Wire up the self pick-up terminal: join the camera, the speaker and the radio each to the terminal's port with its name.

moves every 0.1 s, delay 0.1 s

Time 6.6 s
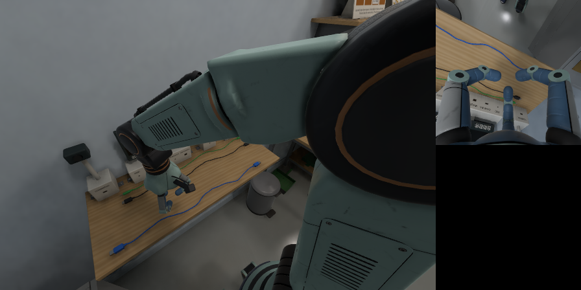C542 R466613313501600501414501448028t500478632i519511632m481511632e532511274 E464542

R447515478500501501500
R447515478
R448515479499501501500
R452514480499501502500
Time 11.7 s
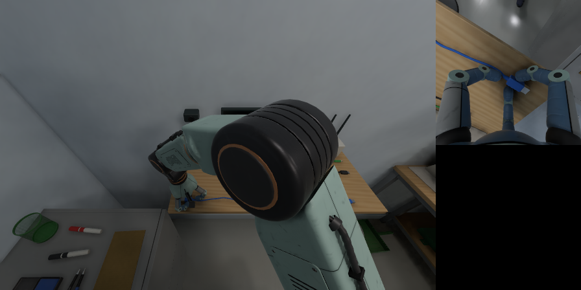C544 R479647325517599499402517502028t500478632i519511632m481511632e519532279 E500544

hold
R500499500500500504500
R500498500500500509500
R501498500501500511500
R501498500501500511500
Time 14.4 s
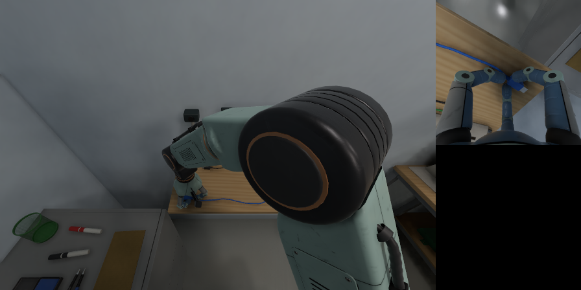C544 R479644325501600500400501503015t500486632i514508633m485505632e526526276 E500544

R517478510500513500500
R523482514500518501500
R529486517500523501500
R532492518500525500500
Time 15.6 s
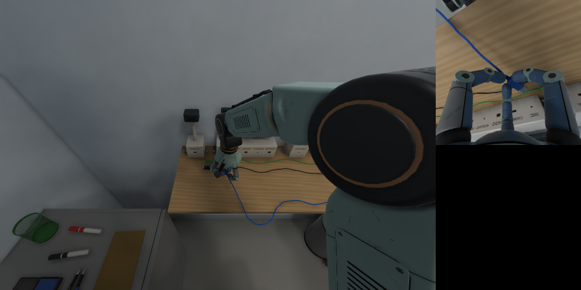C544 R515632346499600502446497584014t500486632i514507633m486505632e543522277 E500544

R532503519501525500500
R531505519502524500500
R529508519502522500500
R522509519501517499500
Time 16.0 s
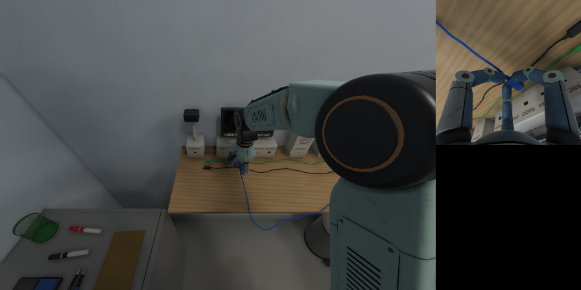C544 R530634354499600504482496598014t500486632i514507633m485505632e548524281 E500544

R515509518500512499500
R507508516501506500500
R502506514501502500500
R501504510
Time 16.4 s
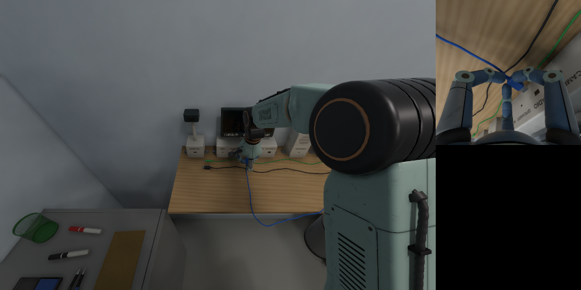C544 R537637362500600505501495600014t500486632i514507633m485505632e549528287 E500544

R500503506
R500502502
R500500501
hold
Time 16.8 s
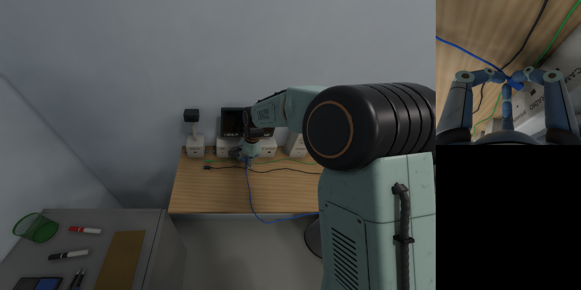C544 R537639365500600505501495600015t500486632i514507633m485505632e549530289 E500544

hold
hold
R503501503500494500500
R505502505500489500500
R504502507500492500500
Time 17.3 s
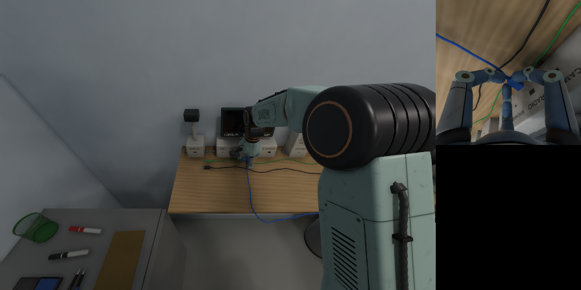C544 R538639366500600505495495600015t500486632i514507633m485505632e549530290 E500544

R501501508
R500500506
R500500504
R501501504
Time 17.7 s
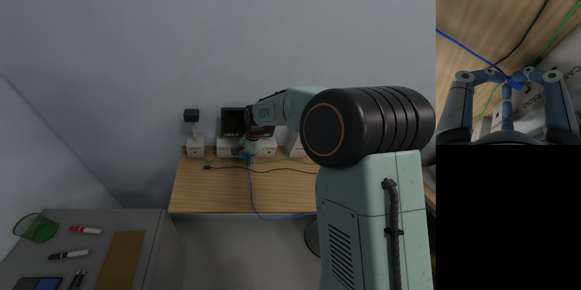C544 R539639369500600505491495599015t500486632i514507633m485505632e550532291 E500544

R501501504501500500500
R501499504502500500500
R500497504503500500500
R500495505504500500500
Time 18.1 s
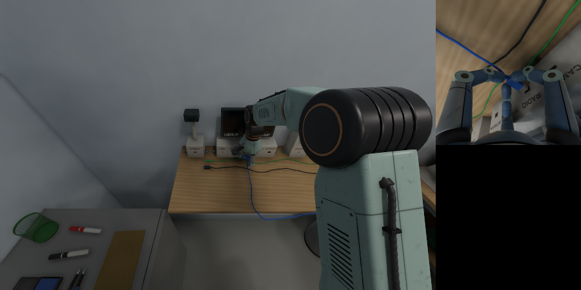C544 R539640370500600506491494599015t500485633i515506633m486504632e550533292 E500544

R500494506504500500500
R500496506504500500500
R500497507505500500500
R500498507
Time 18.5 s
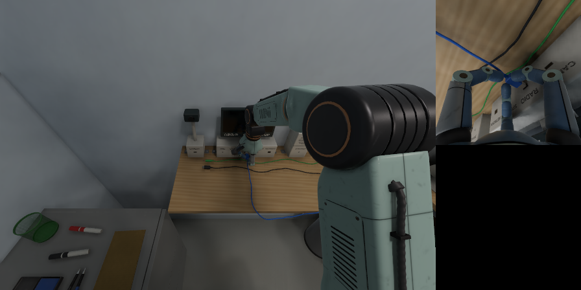C544 R539638371500599511491489599016t500482634i515505633m485504632e550531291 E500544

hold
hold
R500500505499500500500
R500500503497500500500
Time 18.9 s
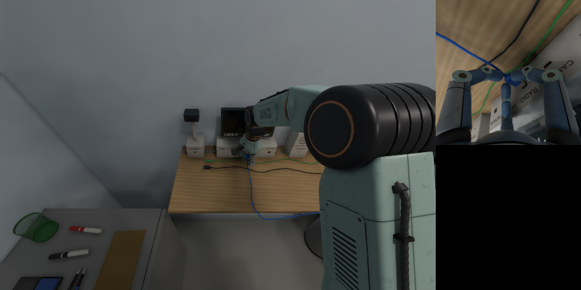C544 R539638371500599513491487599017t500481634i514505633m485503632e550530290 E500544

R500502502497500500500
R501504501497500500500
R501505501497500500500
R500504500497500500500
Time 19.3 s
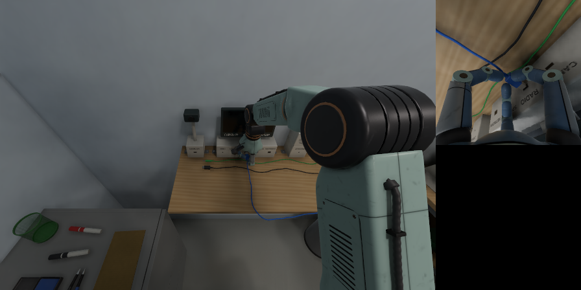C544 R539639371500600508491492599014t500485632i515505633m486504632e550532291 E500544

R500501496m508500496
R499499493
R499499492
R499500495
